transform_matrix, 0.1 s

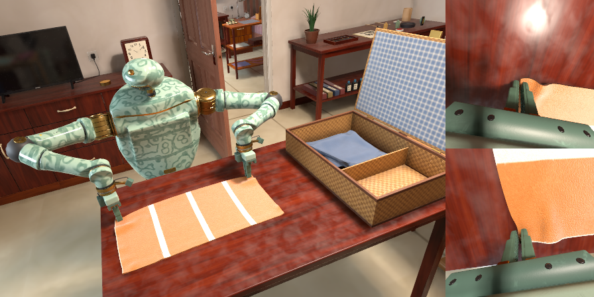R 437 -259 796, 10 4 -99, 98 15 11, 8. L 430 298 797, 11 0 -99, 99 -1 11, 6. Base. Camera 1452 -129 1596, -82 26 -51, 36 93 -10
right matrix: -0.155 0.982 0.104 0.437 0.988 0.151 0.044 -0.259 0.027 0.110 -0.994 0.796; gripper: 0.008
left matrix: 0.011 0.994 0.107 0.430 1.000 -0.011 0.004 0.298 0.005 0.107 -0.994 0.797; gripper: 0.006
base: 0.000 0.000 0.000

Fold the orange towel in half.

right matrix: -0.153 0.983 0.102 0.438 0.988 0.149 0.044 -0.259 0.028 0.107 -0.994 0.793
left matrix: 0.010 0.995 0.104 0.432 1.000 -0.010 0.008 0.299 0.009 0.104 -0.995 0.793; gripper: 0.004
